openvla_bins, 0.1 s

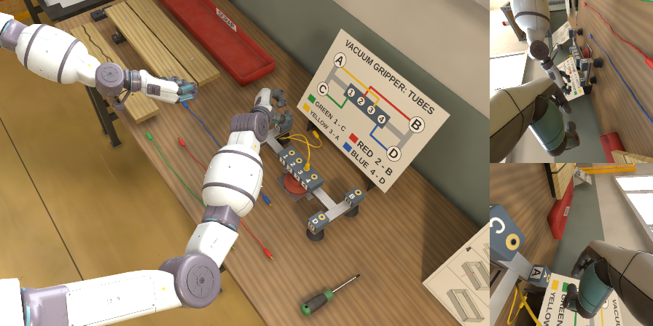R 139 -175 1405, 78 3 62, -31 -85 43, 7, tips 24 39 134, 26 77 135, 8 54 93. L -178 -252 1423, 58 -35 73, -79 -44 42, 9, tips 24 -37 133, 26 -79 136, 8 -54 92. Camera 1229, 0 -56 -83

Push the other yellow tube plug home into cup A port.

129 130 125 130 119 142 14 128 128 128 128 128 128 128 128 128 128 128 128 128 128 128 20 128 128 128 128 128 128 128 128 128
